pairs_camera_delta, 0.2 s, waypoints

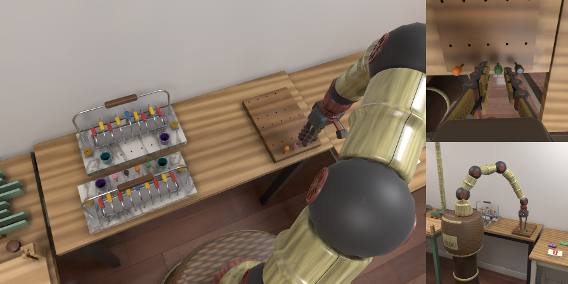R 332 -16 1098, -10 45 89, 91 -33 26, 24. Base. Camera 1005, 10 -45 -89

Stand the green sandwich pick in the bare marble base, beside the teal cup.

position x=+0 y=+7 z=+15 | base forward=+0 left=+0 turn_left=+0.0
